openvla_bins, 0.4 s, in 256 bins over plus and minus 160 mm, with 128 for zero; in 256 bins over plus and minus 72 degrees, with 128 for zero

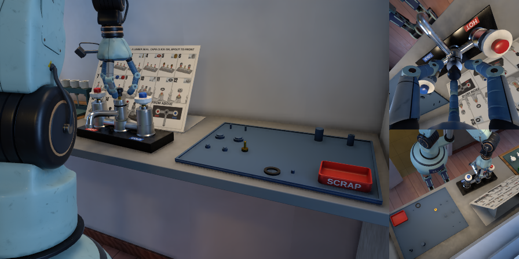R -221 -112 834, 2 95 32, 9 -32 94, 47, tips 0 -31 147, 27 16 146, -27 16 146. Base. Camera 308, -2 -95 -32

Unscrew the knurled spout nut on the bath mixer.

128 143 133 128 137 131 85 128 128 128 128 128 128 128 128 128 128 128 128
